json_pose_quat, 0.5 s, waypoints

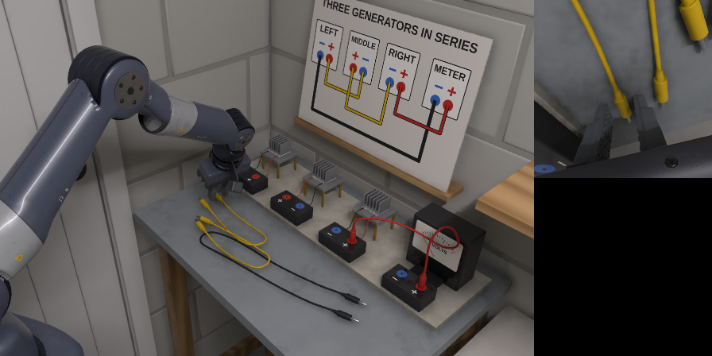R 652 -131 20, 23 30 -93, -80 60 0, 25. Camera -298 -570 760, 79 26 -56, 32 -95 0
{"arm": {"position": [0.652, -0.131, 0.020], "rotation": [0.170, -0.439, 0.878, 0.084], "gripper": 0.025}}

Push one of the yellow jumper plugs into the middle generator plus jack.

{"arm": {"position": [0.652, -0.131, 0.014], "rotation": [0.170, -0.438, 0.879, 0.083], "gripper": 0.000}}
